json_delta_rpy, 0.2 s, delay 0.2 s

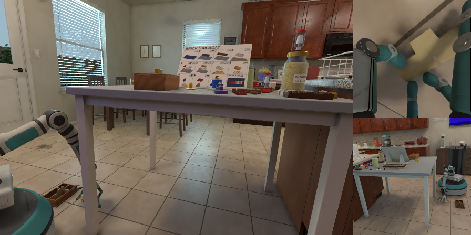R 548 124 36, 0 0 -100, 90 44 0, 36, tips 0 -27 132, 100 -33 140, 15 21 132, -15 21 132, -101 -33 140. Base. Camera 200 -1086 888, 67 71 -21, 73 -68 3

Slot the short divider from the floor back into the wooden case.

{"arm": {"position": {"x": -0.7, "y": 0.9, "z": 1.1}, "rotation": {"roll": -0.1, "pitch": 0.0, "yaw": 0.4}, "grip": 0.13}}
